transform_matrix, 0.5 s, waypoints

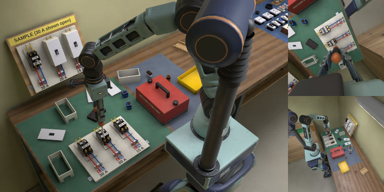R 326 302 1017, 0 0 -100, -97 23 0, 32. Base. Camera -399 664 1920, 55 -44 -71, -62 -79 1
matrix: -0.226 -0.974 0.000 0.326 -0.974 0.226 -0.005 0.302 0.005 -0.001 -1.000 1.017; gripper: 0.032
base: 0.000 0.000 0.000

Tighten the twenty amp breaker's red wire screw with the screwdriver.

matrix: -0.071 -0.997 0.000 0.325 -0.997 0.071 -0.004 0.303 0.004 0.000 -1.000 1.023; gripper: 0.000
